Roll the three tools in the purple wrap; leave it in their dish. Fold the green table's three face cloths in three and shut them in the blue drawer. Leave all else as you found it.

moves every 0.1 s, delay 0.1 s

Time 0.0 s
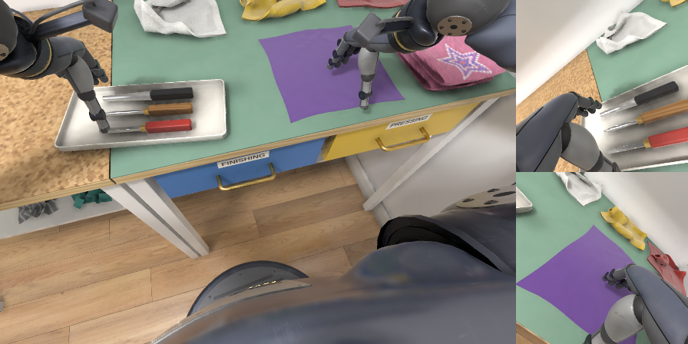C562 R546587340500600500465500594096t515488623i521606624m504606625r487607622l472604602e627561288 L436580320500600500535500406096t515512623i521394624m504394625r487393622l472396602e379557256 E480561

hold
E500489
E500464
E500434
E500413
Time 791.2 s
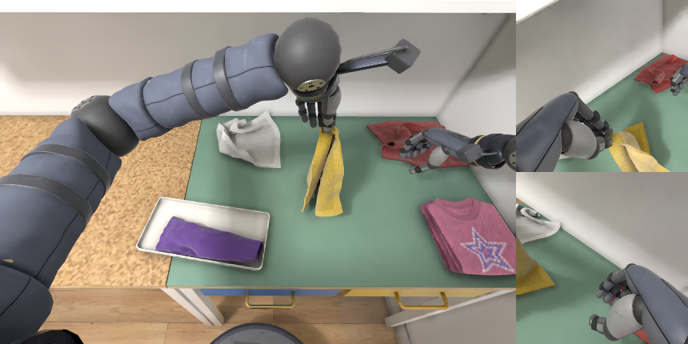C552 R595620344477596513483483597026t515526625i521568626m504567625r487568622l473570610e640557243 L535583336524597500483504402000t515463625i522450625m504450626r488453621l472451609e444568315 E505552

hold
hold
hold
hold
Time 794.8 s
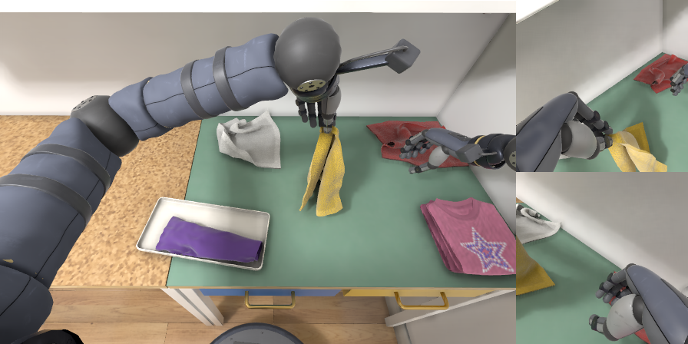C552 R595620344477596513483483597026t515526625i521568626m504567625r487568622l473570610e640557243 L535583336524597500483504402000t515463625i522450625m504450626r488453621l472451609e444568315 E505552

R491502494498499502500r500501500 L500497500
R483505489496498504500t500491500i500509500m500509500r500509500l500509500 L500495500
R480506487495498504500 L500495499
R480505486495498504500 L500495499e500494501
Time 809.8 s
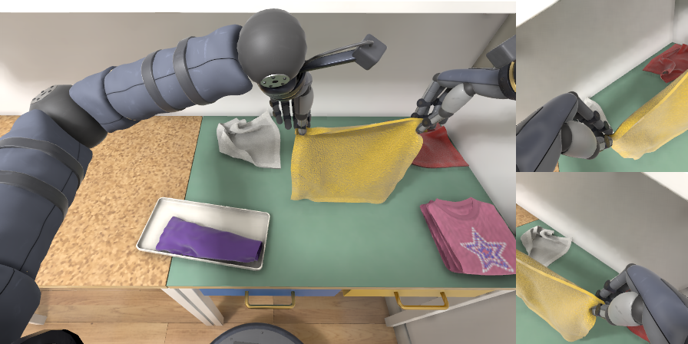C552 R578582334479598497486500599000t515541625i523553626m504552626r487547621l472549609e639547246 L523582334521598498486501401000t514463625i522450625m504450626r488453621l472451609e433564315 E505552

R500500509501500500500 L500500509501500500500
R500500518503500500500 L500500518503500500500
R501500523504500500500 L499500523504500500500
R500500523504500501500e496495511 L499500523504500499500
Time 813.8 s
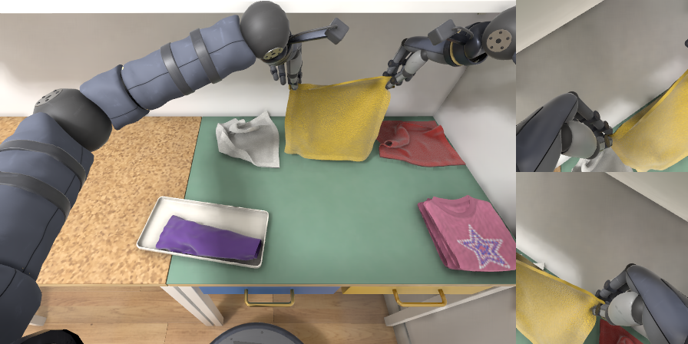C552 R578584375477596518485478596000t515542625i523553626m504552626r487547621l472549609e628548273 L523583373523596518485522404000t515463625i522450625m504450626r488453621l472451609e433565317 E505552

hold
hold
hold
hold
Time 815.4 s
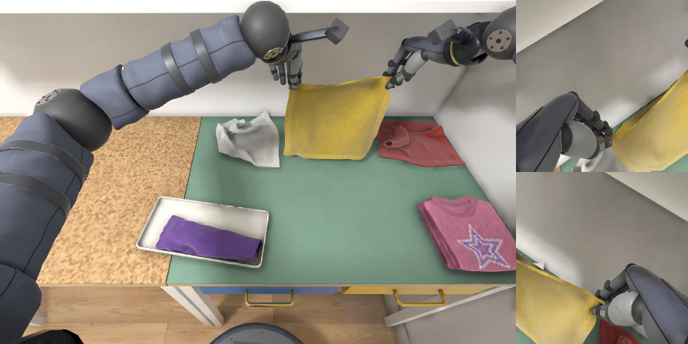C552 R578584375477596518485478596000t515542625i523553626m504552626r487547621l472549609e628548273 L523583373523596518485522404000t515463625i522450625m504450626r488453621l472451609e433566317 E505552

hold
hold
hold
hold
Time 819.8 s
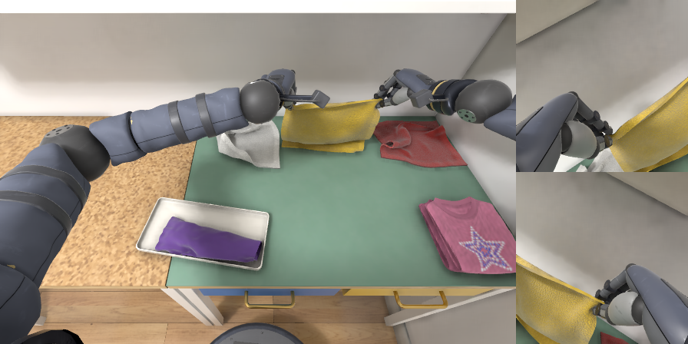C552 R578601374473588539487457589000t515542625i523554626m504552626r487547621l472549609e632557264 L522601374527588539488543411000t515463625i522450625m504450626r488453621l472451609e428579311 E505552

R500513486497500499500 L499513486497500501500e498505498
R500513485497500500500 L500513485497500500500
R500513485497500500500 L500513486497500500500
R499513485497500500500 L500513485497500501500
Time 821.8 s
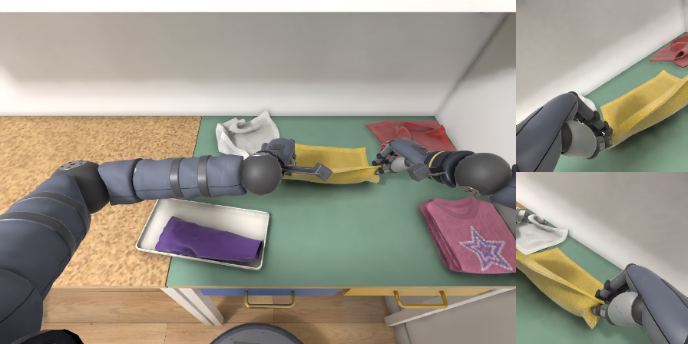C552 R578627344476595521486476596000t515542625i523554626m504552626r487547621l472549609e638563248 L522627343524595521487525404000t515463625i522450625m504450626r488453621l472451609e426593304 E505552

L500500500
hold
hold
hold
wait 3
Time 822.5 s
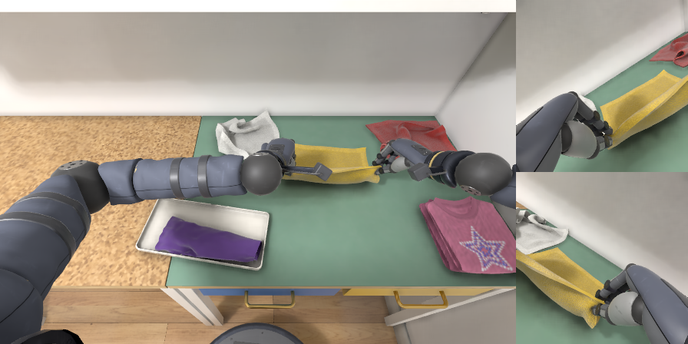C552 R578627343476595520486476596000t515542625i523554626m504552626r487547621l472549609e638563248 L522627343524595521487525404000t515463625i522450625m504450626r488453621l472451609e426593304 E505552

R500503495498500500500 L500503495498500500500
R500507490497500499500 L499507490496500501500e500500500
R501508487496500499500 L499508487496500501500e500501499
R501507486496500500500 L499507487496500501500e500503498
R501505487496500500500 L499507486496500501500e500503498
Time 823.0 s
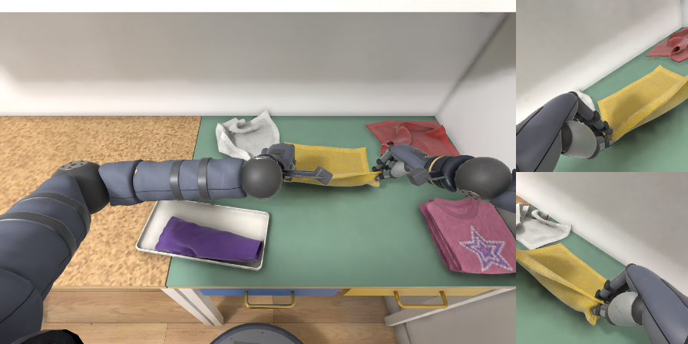C552 R579630339477596516485480597000t515542625i523554626m504552626r487547621l472549609e639563246 L522630339523596516487520403000t515463625i522450625m504450626r488453621l472451609e426594303 E505552

R500505487496500499500 L499505487496500500500
R500504487496500499500 L499504487496500500500
R501504486496500500500 L499504487497500501500
R501503486497500500500 L500503486497500501500
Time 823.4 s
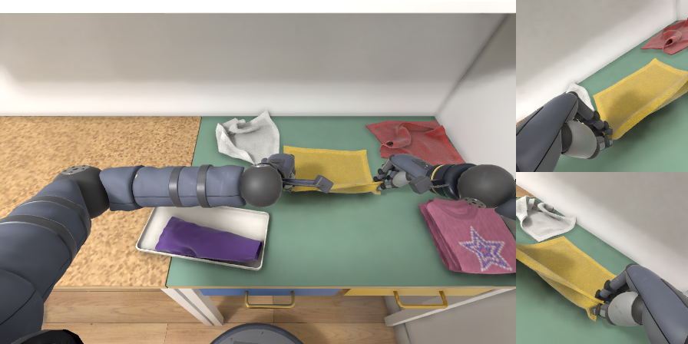C552 R579632333477597510485486598000t515542625i523553626m504552626r487547621l472549609e639562243 L522632333523597511487514402000t515463625i522450625m504450626r488453621l472451609e426596303 E505552

R501503486497500499500 L500503485
R500503485 L500502485497500500500
R499502485498500500500 L499502485497500500500
R499501485497500500500 L499501486497500501500
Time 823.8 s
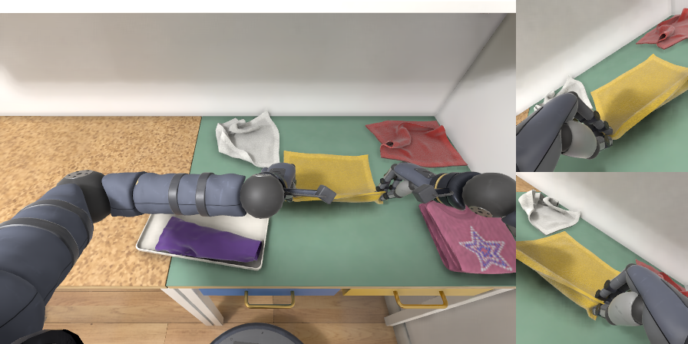C552 R579634326478597507485490598000t515542625i523553626m504552626r487547621l472549609e640561239 L522633326522597507487510401000t515463625i522450625m504450626r488453621l472451609e426598301 E505552

R500501486497500500500 L500501486e502500501
R500501492 L500501491499500500500
R500500497
hold
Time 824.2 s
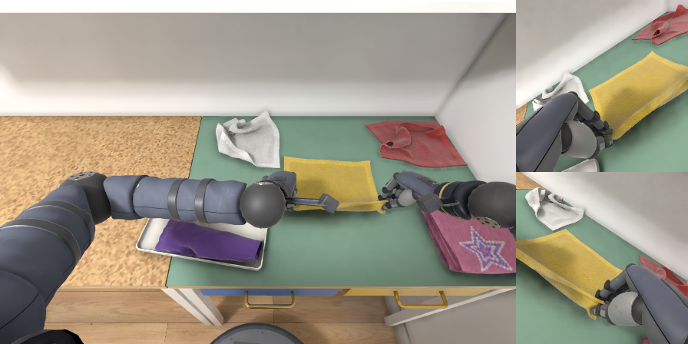C552 R579634322478598504485492599000t515542625i523553626m504552626r487547621l472549609e641561237 L522634322522597505487508401000t515463625i522450625m504450626r488453621l472451609e427598302 E505552

hold
hold
R501500503498501499500 L501500506499501501500
R502501506497501498500 L501500511497501502500
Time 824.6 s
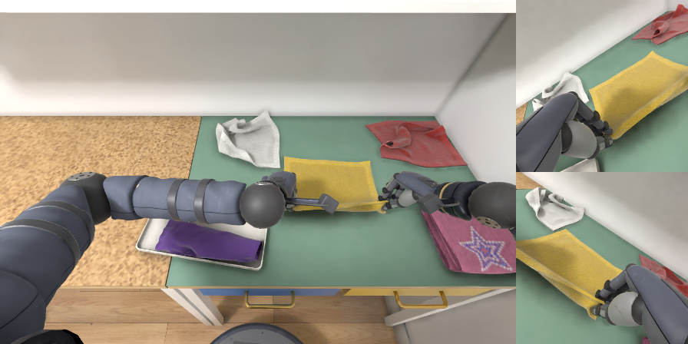C552 R579634322478598504485493599000t515542625i523553626m504552626r487547621l472549609e641561237 L522634322522598504486507401000t515463625i522450625m504450626r488453621l472451609e427598302 E505552

R502501508497501498500 L501501514497502502500
R502501508497502498500 L501501514497502502500
R502501508497502498500 L501501513497501502500
R501501508497502498500 L501502513497501503500
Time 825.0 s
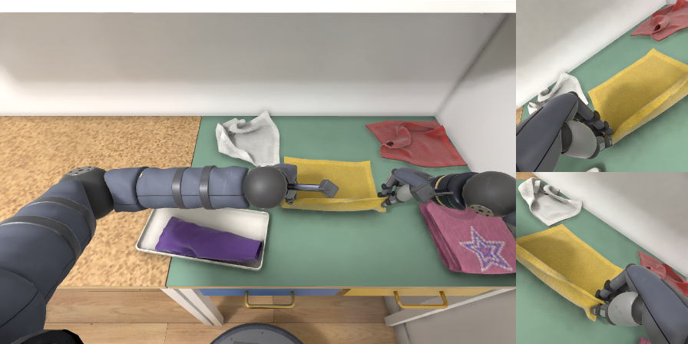C552 R580635325482598499488499599000t515542625i523553626m504552626r487547621l472549609e640561242 L522635328518598498484501401000t515463625i522450625m504450626r488453621l472451609e428595303 E505552

R501502509497501498500e497498514 L501503513497502503500
R502503510497501498500 L502502513497502502500
R502503510496501498500 L502502513496501501500
R501503510496502498500 L501503513496501502500
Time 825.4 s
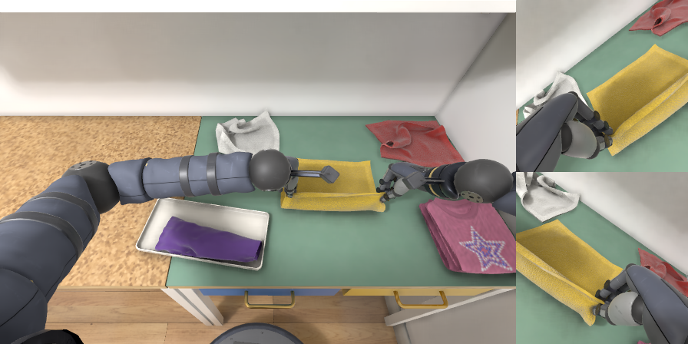C552 R581636329485599494490504599000t515542625i523553626m504552626r487547621l472549609e638561248 L523636334515599493482496402000t515463625i522450625m504450626r488453621l472451609e430593305 E505552

R501503510496502498500 L501503513497501502500
R501504511496501499500 L501503513497501502500e504494504
R501504511497501499500 L501504512497501502500e505494504
R501505511497500498500 L501506512496501502500e506495504
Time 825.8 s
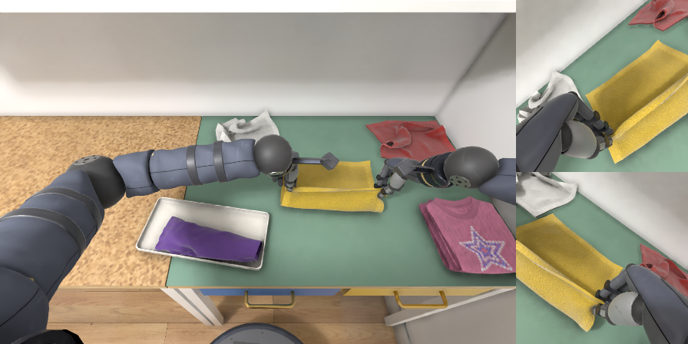C552 R581637334487598489492510599000t515542625i523553626m504552626r487547621l472549609e636562254 L523637339512598487480490403000t515463625i522450625m504450626r488453621l472451609e432591307 E505552

R501506510496500498500 L501506512496501502500
R502506510496500498500 L501506512497500503500
R501507511496500498500 L501507511497500503500
R501508510496500498500 L500508510497500502500
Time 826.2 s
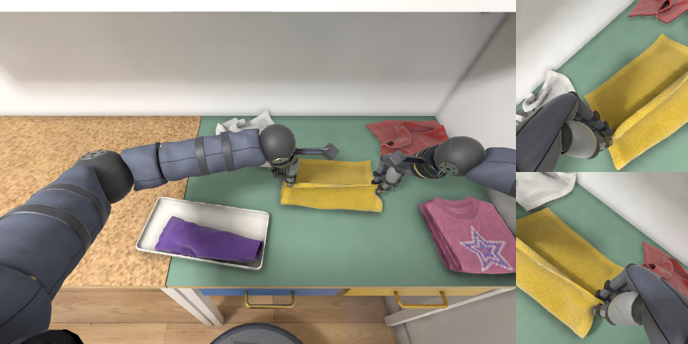C552 R582640338489598484492516598000t515542625i523553626m504552626r487547621l472549609e634562259 L524640343508598482480484403000t515463625i522450625m504450626r488453621l472451609e435590308 E505552

R501509509496500498500 L500509510497500502500
R501509509497500499500 L500509509496500501500
R501509508497500500500 L500510509496500501500
R501509507497500500500 L501510507497500501500
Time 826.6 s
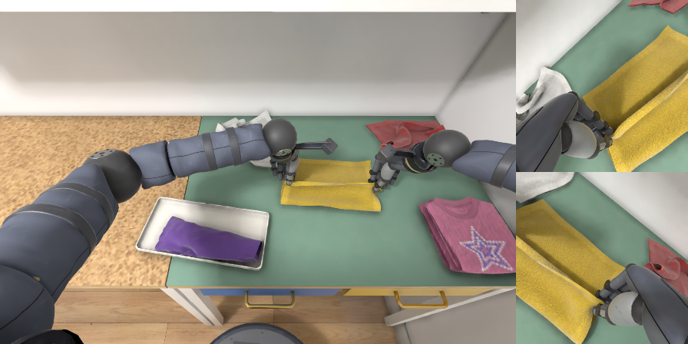C552 R582644342491597477492522597000t515542625i523553626m504552626r487547621l472549609e630564266 L524644348506597476480478405000t515463625i522450625m504450626r488453621l472451609e440590308 E505552

R500506504498500500500 L500506504
L499502501
R500500500 L499500500500500500500
hold
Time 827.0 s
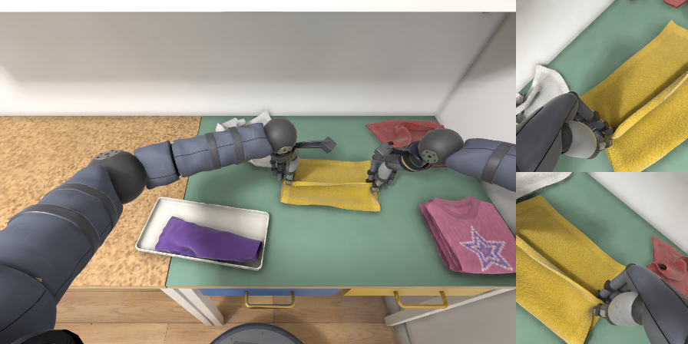C552 R582646343491597476492524597000t515542625i523553626m504552626r487547621l472549609e629564268 L524646349506597475480476405000t515463625i522450625m504450626r488453621l472451609e441591308 E505552

Rt502523491 L500500500
R501500503t502514494i498493497m500499498r500505501l499505501 L500501501t502484494i498505498m500501498r499495501l499495501
R500500505t501497498i499507500m500509499r499514501l498513501 Lt501500498i499492501m500490500r500489501l498488501
R500500504t500485499i499514500m500512499r500517501l500519500 L499501501t500511499i499488500m500483501r499481500l500479501
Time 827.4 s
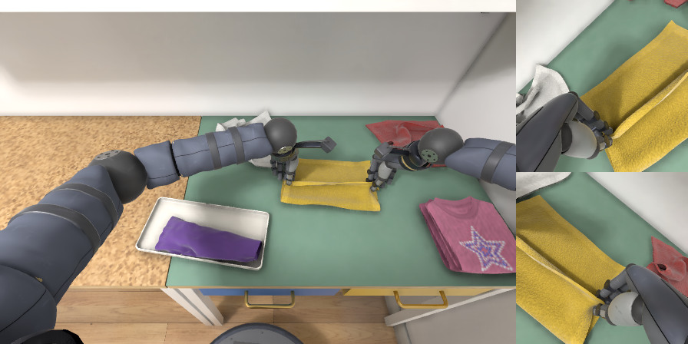C552 R582646344491597476492524597000t514542624i522555626m504554625r487553622l471554610e628565269 L524646349506597475480476405000t514463625i522449626m504447625r487448622l471446610e441591308 E505552

Rt501482500i498514499m500514500r501511499 Lt501512500i499482501m500484500r500485500l501484500
Rm500510500r501509499l501507499 Lt500511500i499484499r501489499l501492499
Rt500495500i499503499l501504499 Lt500504500i500492499m500497499l501497499
Rm500501501
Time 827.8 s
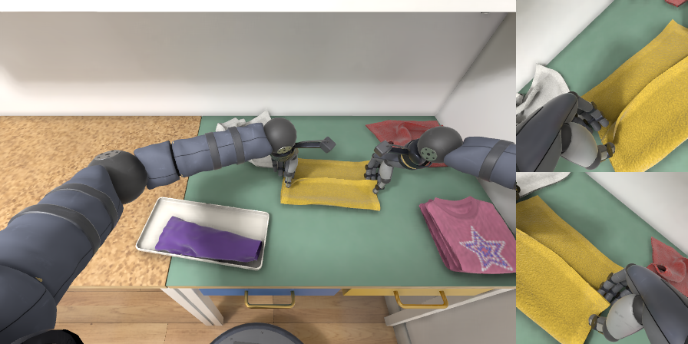C552 R582646345491597476492524597028t515525624i521569625m504569625r488567621l472569609e628565269 L524646350505597475480476405029t515475624i521431626m504432625r488431621l472430610e441591308 E505552

hold
hold
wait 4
R500500505 L501499504
R500499509501500500500 L501499508502500500500
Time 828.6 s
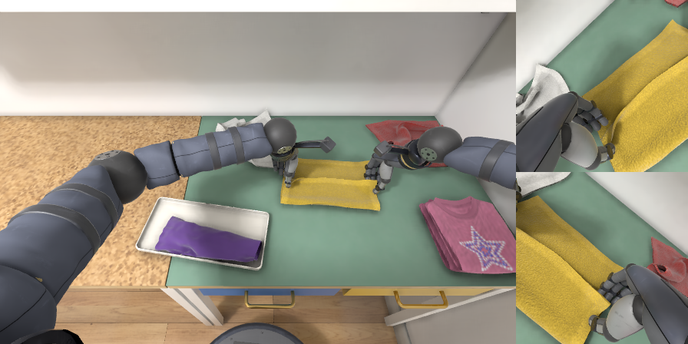C552 R582646345491597476492524597028t515525624i521568625m504568626r488569621l473570609e628565270 L524646350505597475480476405028t515475624i521432625m504432625r488431621l473429609e441591308 E505552

R500499511502500500500 L501498510
R502498510503500500500 L500498510502500499500
R502495510504500500500 L499495510503500499500
R502491510504500500500 L499492509505500499500
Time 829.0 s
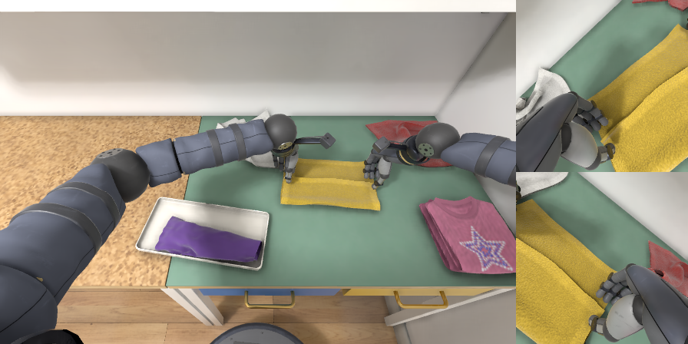C553 R582645350491597479492520598028t515525624i521568625m504568626r488569621l473570609e627565271 L524645354506597478480479404028t515475624i521432625m504432625r488431621l473429609e442590308 E505552

R502488509505500500500 L499488508506500499500
R503486506506500500500 L498486506506500499500
R504483502507500501500 L496483502506500498500
R505482499508500501500 L495482499508500498500e486493501
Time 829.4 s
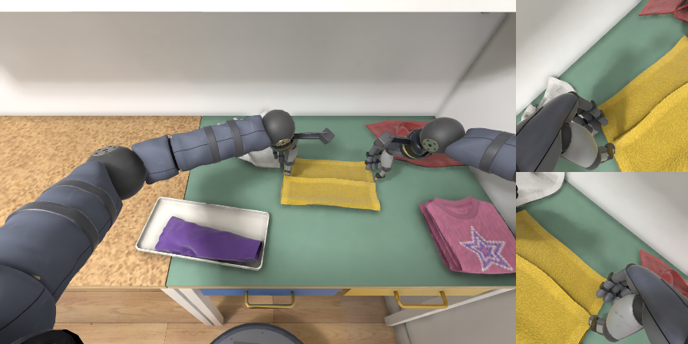C553 R584640353491599487492513599028t515525624i521568625m504568626r488569621l473571609e629564268 L524640358508599486480488403028t515475624i521432625m504432625r488431621l473429609e439588309 E505552

R506480497509500500500 L494481497509500498500
R506480497509500500500 L493481497508500498500
R504488498505500501500 L495488498
L498496499501500500500
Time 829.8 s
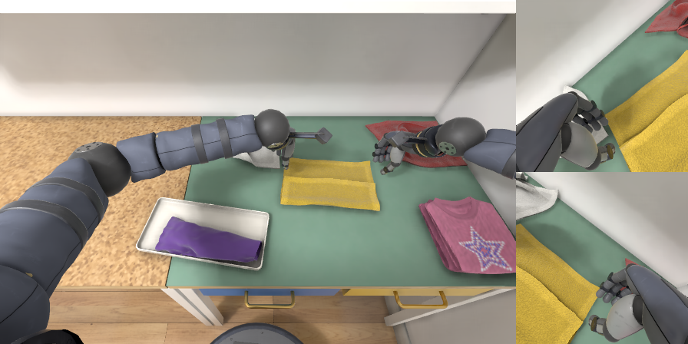C552 R586632353490599499492500600028t515525624i521568625m504568626r488569621l473571609e633562262 L521632357511599498480500402028t515475624i521432625m504432625r488431621l473429609e433586309 E505552

R500501500
hold
L500500500
hold
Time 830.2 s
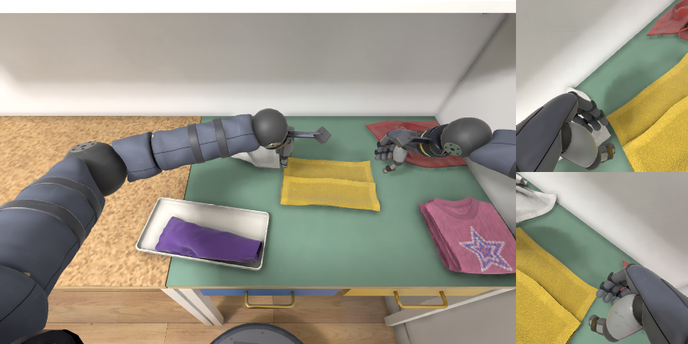C553 R586632353489599499492500600028t515525624i521568625m504568626r488569621l473571609e633562262 L521632357510599498480500402028t515475624i521432625m504432625r488431621l473429609e433586309 E505552

R500500499
hold
hold
hold
R499503513498501498500t500501500i500499500m500499499r500499500l500499500 L504503513499499503500t500497500i500501500r500501500l500501500
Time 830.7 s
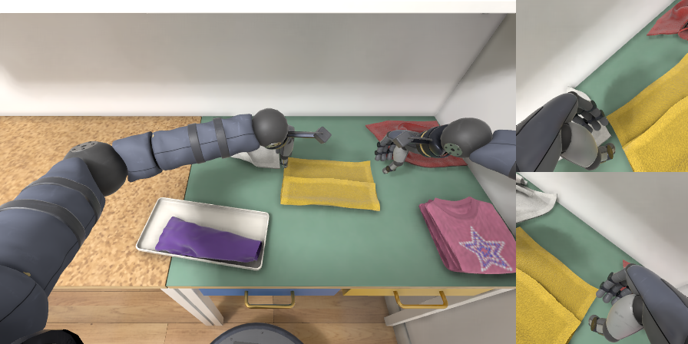C552 R586632353489599499492500600028t515525624i521568625m504568626r488569621l473571609e633562262 L521632357510599498480500402028t515475624i521432625m504432625r488431621l473429609e433586309 E505552

R498507526497502496500e484501529 L509507527498498506500t501492498i500504499m500502499
R497510531496502496500e481501531 L511510531497498507500t500497500i500501500m500501500
R498511528496503496500e481501528 L509511528497498507500t500502500
R498509521497503496500 L507509521498498507500
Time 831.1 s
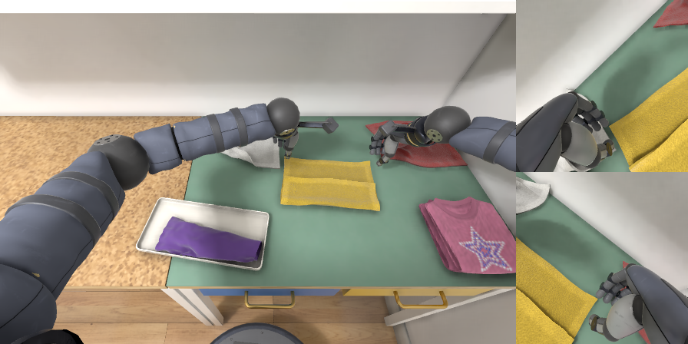C553 R585636364495600494496506600026t515526624i520567625m504567625r488568621l473570609e625562274 L524636369501600494483494402023t515471624i521433625m504433625r488432621l473430609e447583311 E505552

R498508515497502495500 L505509515498498507500
R498510509497502496500 L503510509499498506500
R499513505 L502511504499498504500
R500515501 L500514501
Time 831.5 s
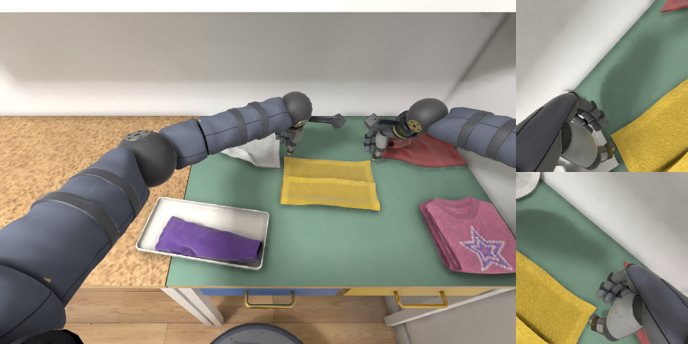C552 R585640369499599490499510599026t515526624i520567625m504567625r488568621l473570609e620563280 L526640373493599491486490401026t515474624i521433625m504433625r488432621l473430609e456582311 E505552

R500514500500500499500 L500515500
R500513499 L500514499
R500512500 L500512499
R500510500 L499509500
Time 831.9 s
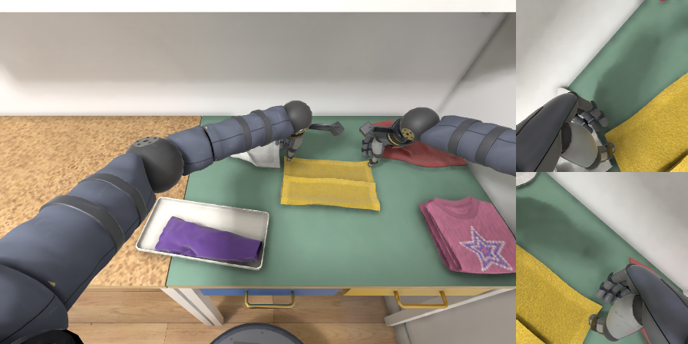C552 R585647369500599490499510599026t515526624i520567625m504567625r488568621l473570609e618567282 L526647373492599490487489401026t515474624i521433625m504433625r488432621l473430609e458585310 E505552

R500507500 L500507501
R500505500 L500505500
R500503500 L500503499
hold
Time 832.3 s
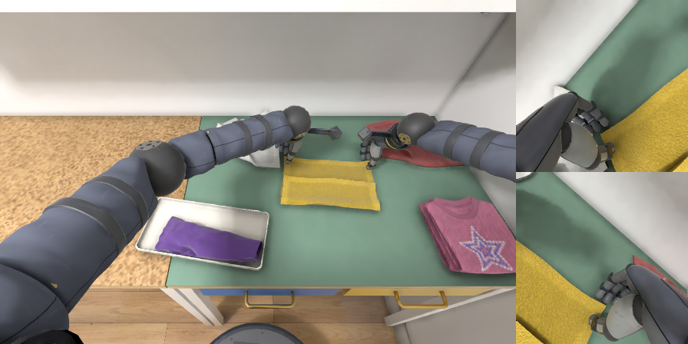C552 R585649369500599490499510599026t515526624i520567625m504567625r488568621l473570609e618568282 L526649373492599491487490401026t515474624i521433625m504433625r488432621l473430609e459586309 E505552

hold
L500500500
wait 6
R498500500501500500500 L501500500501500500500
R497500500 L501500500502500499500
R497500500502500500500 L501500499
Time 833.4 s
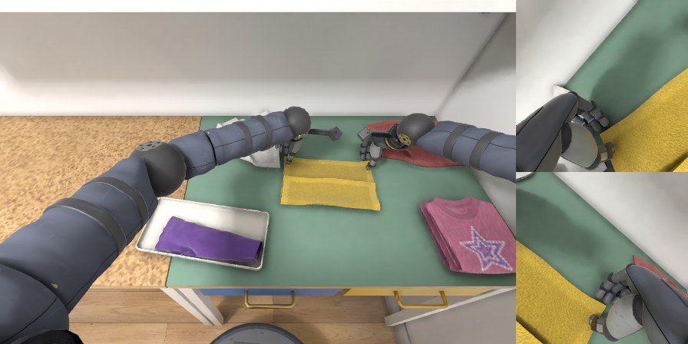C552 R585649369500600490499510600026t515526624i520567625m504567625r488568621l473570609e618568282 L526649373492599492487491401026t515474624i521433625m504433625r488432621l473430609e459587309 E505552

R498500500 L501500500501500499500
R499501499 L501501500501500499500
R500502499 L500502500
hold
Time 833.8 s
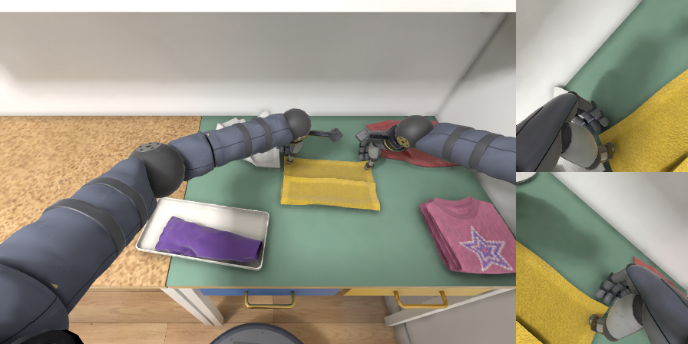C552 R584649369500600492499508600026t515526624i520567625m504567625r488568621l473570609e618569282 L527649373494600493487492401026t515474624i521433625m504433625r488432621l473430609e458587309 E505552

hold
hold
Rt500505500i501496500m500496500r500496500l500495500 Lt500496500i500505500m500504500r500504500l500505500
hold
Ri500496500m500496500r500496500l500495500 Li500505500m500505500r500504500l500506500
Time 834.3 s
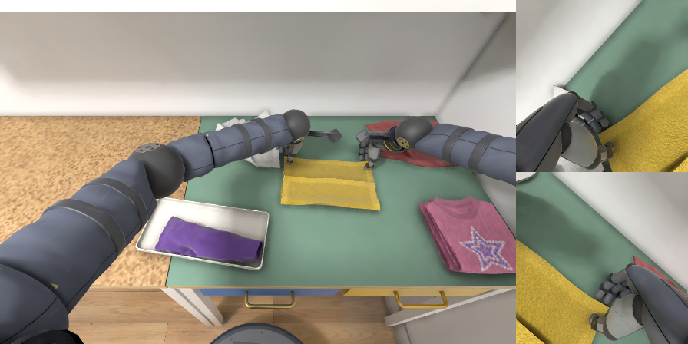C552 R584650369500600492499508600020t515529624i521564625m504564625r488565621l473566609e618569282 L526650374494600493487492401020t515471624i521437625m504436625r488435621l473434610e458587309 E505552

Rt500504500i500496500m500496500r500496500l500496500 Lt500497500i500505500m500505500r500504500l500506500
Rt500505500i500496500m500496500r500496500l500496500 Lt500497500i500505500m500505500r500504500l500506500
Rt500505500i500496500m500496500r500496500l500496500 Lt500497500i500505500m500505500r500504500l500506500
Rt500505500i500496500m500496500r500496500l500496500 Lt500496500i500505500m500505500r500504500l500506500
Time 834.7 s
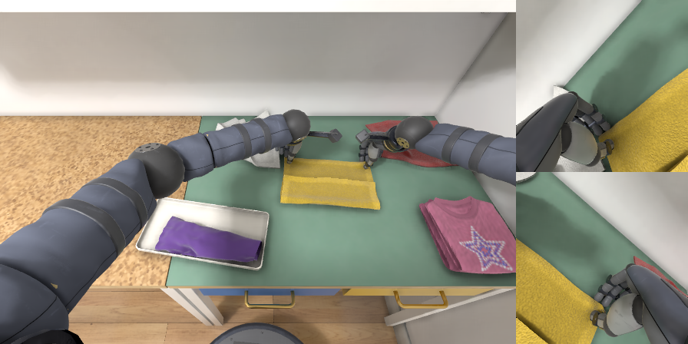C552 R584650369500600492499508600011t515533625i521560625m504560625r488560621l473561609e618569282 L526650374494600493487492401011t515468624i521442626m504442625r488439621l472441610e458587309 E505552

Rt500505499i500496500m500496500r500496500l500496500 Lt500496500i500506500m500505500r500504500l500506500
Rt500506499i500496500m500495500r500496500l500496500 Lt500496500i500506500m500505500r500504500l500506500
Rt500506500i500495500m500495500r500496500l500496500 Lt500495500i500507499m500505500r500504500l500506499
Ri500494500m500495500r500496500l500496500 Lt500495500i500507498m500505500r500504500
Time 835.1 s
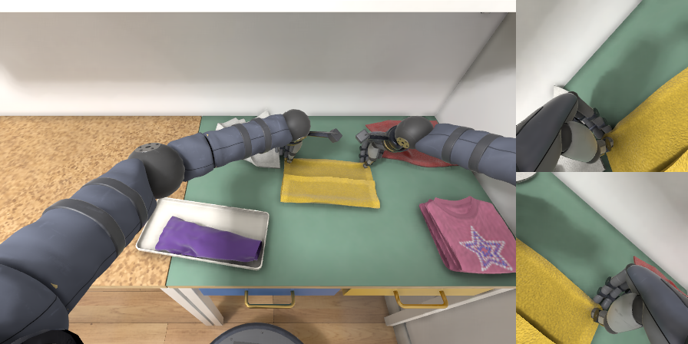C552 R584650369500600492499508600004t515537625i521557626m504555625r488555621l473556609e618569282 L526649374494600493487492401004t515466625i521447626m504447625r488444621l472448610e458587309 E505552

Rt500506500i500494500m500494500r500496500l500496500 Lt500494500m500506500r500504500
Rt500504499i500492498m500494499r500495500l500495500 Lt500493498i499506498m500502499r500507500
Rt500506498i499495498m501497498r500495500l500496500 Lt501485495i499510496m501504498
Rt500514495i499492497m501496497 Lt502477491i498514494m501506496
